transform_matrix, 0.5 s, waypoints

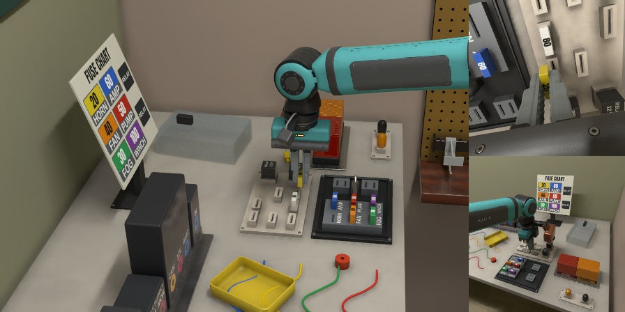R 613 -87 73, 0 1 -100, 99 12 0, 8. Base. Camera 334 1137 864, 28 -81 -51, -95 -30 -4
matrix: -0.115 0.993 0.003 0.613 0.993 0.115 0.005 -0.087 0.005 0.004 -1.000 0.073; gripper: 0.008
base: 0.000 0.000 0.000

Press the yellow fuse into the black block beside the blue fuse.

matrix: -0.117 0.993 0.002 0.539 0.993 0.117 0.006 -0.031 0.006 0.002 -1.000 0.075; gripper: 0.000
